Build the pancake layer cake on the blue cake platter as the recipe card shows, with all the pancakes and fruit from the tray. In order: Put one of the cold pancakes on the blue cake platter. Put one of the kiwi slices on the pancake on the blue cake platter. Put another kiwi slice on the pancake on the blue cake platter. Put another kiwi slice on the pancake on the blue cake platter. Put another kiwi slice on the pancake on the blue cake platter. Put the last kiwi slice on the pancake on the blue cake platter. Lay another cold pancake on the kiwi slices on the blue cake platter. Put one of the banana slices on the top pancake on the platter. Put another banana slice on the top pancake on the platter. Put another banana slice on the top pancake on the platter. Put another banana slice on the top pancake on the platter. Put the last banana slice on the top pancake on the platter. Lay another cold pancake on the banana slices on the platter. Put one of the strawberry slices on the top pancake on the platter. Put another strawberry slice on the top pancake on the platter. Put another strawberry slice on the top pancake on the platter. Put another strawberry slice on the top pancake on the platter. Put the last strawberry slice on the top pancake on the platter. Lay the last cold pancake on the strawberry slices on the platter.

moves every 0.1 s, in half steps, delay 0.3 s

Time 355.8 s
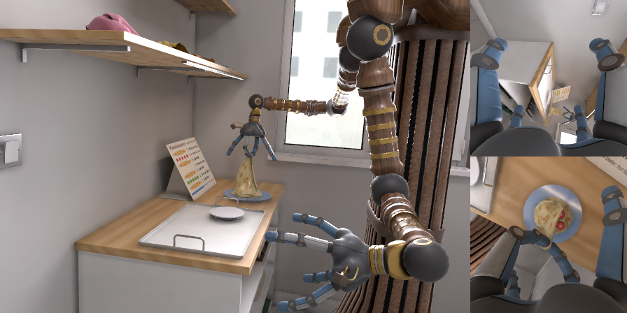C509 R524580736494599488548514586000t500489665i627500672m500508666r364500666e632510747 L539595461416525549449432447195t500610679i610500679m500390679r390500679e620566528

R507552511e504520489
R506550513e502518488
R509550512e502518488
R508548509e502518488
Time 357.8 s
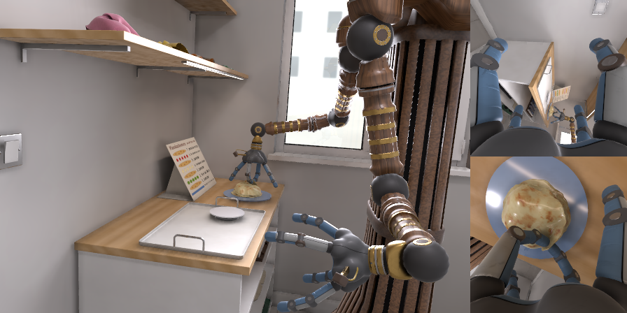C509 R529615745493599488548514587000t500489665i629500670m500508665r364500666e634521740 L539595461416525549449432447195t500610679i610500679m500390679r390500679e620566528

R508498507t500498500m500503500
R509496512t500492500i502500498m500508500
R510494515t500497500m500503501r498500498
R512494519t500493500m500507501
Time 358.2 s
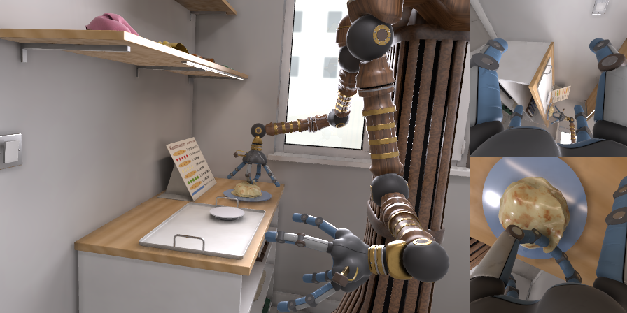C509 R529616746493599488548514586006t500487663i644500659m500513662r355500659e634522740 L539595461416525549449432447195t500610679i610500679m500390679r390500679e620566528

R515494522504500498500t500498500m500503500e505486507
R517492523t500493500i503500497m500508500e506484510
R515488522505500499500t500498500m500502500
R514484520505500499500t500493500m500507500
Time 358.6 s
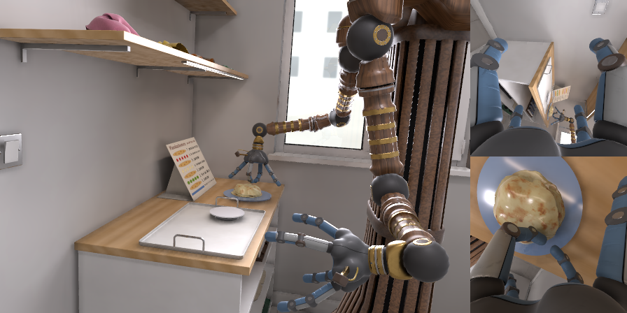C509 R531615750494599488548514587019t500480663i644500660m500519663r356500659e635521740 L539595461416525549449432447195t500610679i610500679m500390679r390500679e620566528

R512480519504500498500t500494500m500507500
R510474515504500498500m500506500
R507470508504500498500
R503478502t500499500
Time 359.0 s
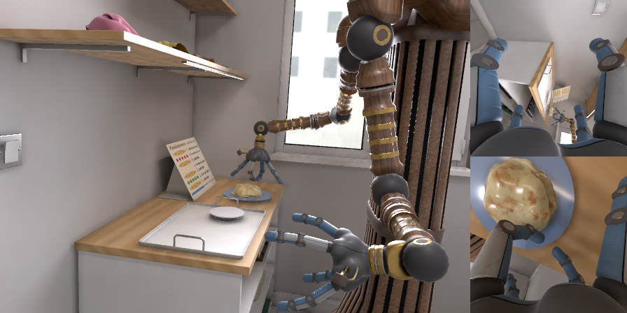C509 R534613756495600492548510587031t500474663i644500660m500525663r356500659e637518742 L539595461416525549449432447195t500610679i610500679m500390679r390500679e620566528

R502490497503500499500
hold
R501498498500500500500
hold
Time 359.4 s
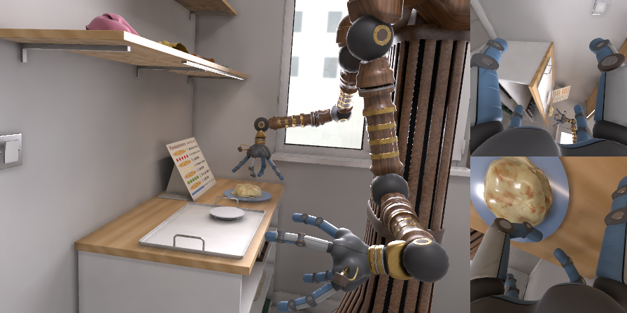C509 R535609758497600493549507587039t500471663i644500660m500530663r356500659e638516743 L539595461416525549449432447195t500610679i610500679m500390679r390500679e620566528

R501496498
R502488497
R502476497
R502458497e507478511
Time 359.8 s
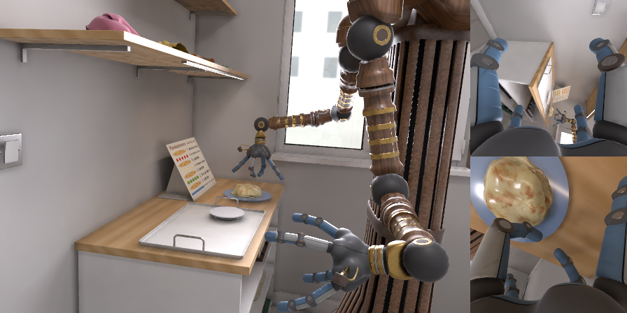C509 R535609758497600494548507587039t500471663i644500660m500530663r356500659e638516743 L539595461416525549449432447195t500610679i610500679m500390679r390500679e620566528

R505440496t500497500m500503500e513470514
R518424489t500493504m500508506e525468512
R532418481t500488512m500513513e539468508
R549422475t500488513m500509511e554470503
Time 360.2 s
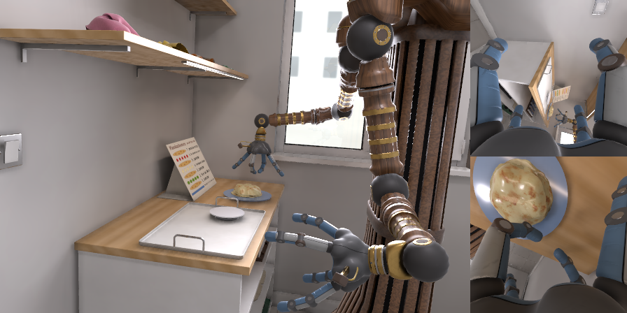C509 R536602758497600494549507587039t500470663i644500660m500530663r356500659e639513744 L539595461416525549449432447195t500610679i610500679m500390679r390500679e620566528

R558430467m500508508e562474496
R565440463t500496504e566478489
R565448463t500498502m500502502e565460496
R552460470t500500499e547418518
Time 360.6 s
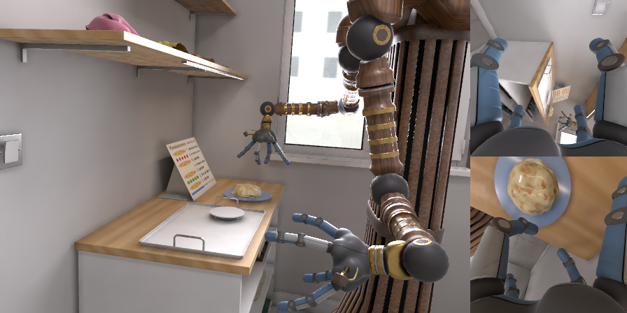C509 R543586753496600494549507587065t500457675i644500660m500542675r356500659e647506746 L539595461416525549449432447195t500610679i610500679m500390679r390500679e620566528

R539470476t500500499e528388532
R526480483e512402528
R516488488e504436516
R507494495e502468508
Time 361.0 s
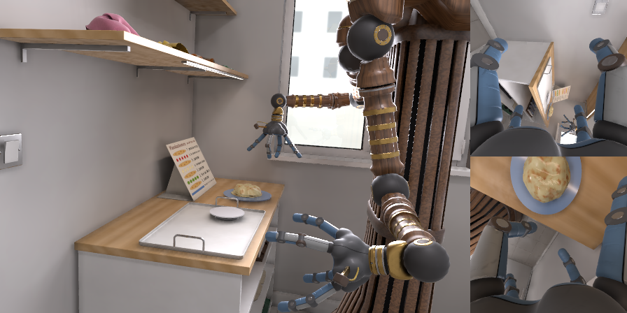C509 R555576747496600495548506587070t500455677i644500660m500545677r356500659e660496746 L540595461416525549449432447195t500610679i610500679m500390679r390500679e620566528

R504496498e502494501
Re500500500
hold
hold
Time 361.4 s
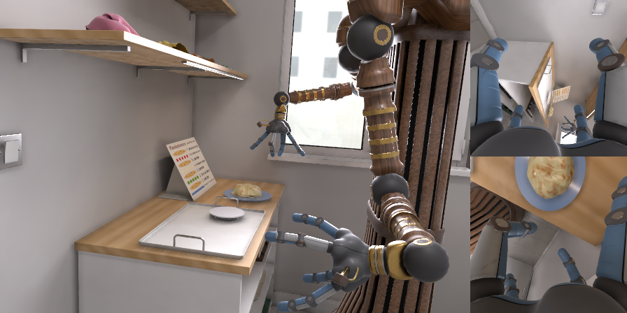C509 R558574745497600494549507587070t500455677i644500660m500545677r356500659e662481750 L539595461416525549449432447195t500610679i610500679m500390679r390500679e620566528

hold
hold
hold
hold
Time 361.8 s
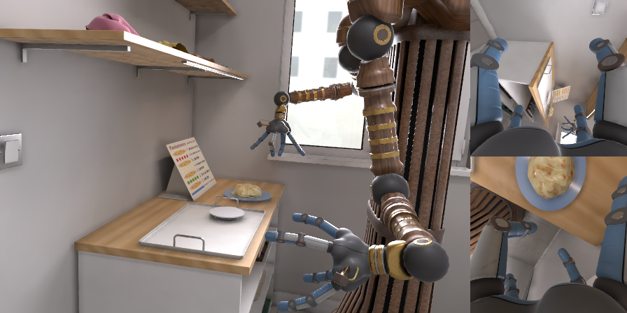C509 R558574745497600494549507587070t500455677i644500660m500545677r356500659e662481750 L540595461416525549449432447195t500610679i610500679m500390679r390500679e620566528

hold
hold
hold
hold
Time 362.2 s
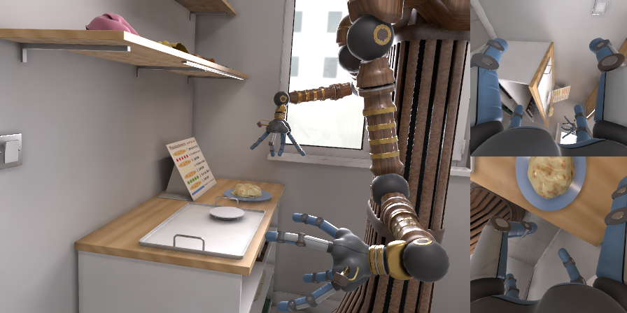C509 R558574745497600494548507587070t500455677i644500660m500545677r356500659e662481750 L540595461416525549449432447195t500610679i610500679m500390679r390500679e620566528

hold
hold
hold
hold
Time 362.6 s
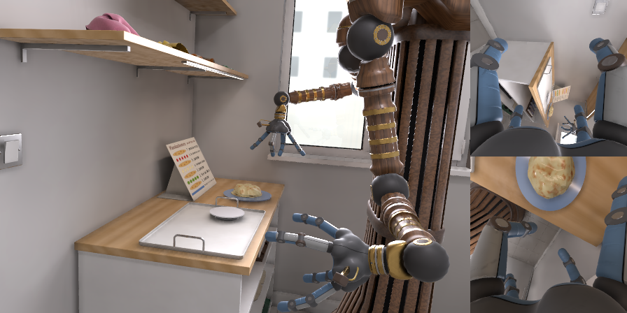C509 R558574745497600494548507587070t500455677i644500660m500545677r356500659e662481750 L540595461416525549449432447195t500610679i610500679m500390679r390500679e620566528

done
